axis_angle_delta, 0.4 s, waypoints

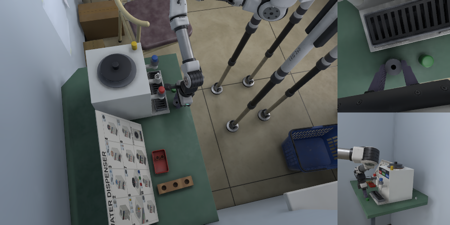R 637 141 17, 21 -3 -98, -10 -99 1, 36. Base. Camera 868 558 1121, -15 -32 -94, -95 30 5

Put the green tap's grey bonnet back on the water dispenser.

position: 0.5 -2.9 14.5; gripper: 2.7
base: 0.0 0.0 0.0
